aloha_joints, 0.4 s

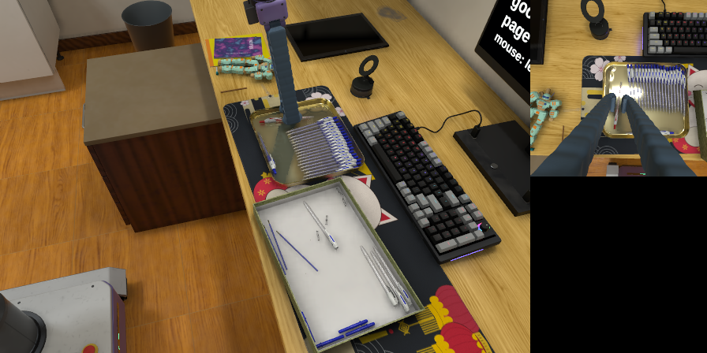R joints -14 56 84 -7 30 24, 889 189 43, 18 -2 -98, -7 -100 0, 15. Torso joints 199. Camera 643 -552 725, 15 62 -77, 97 -25 -1
[-0.244, 0.973, 1.473, -0.118, 0.523, 0.415, 0.08, 0.199]

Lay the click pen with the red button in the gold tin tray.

[-0.248, 0.817, 1.688, -0.192, 0.342, 0.495, 0.08, 0.199]
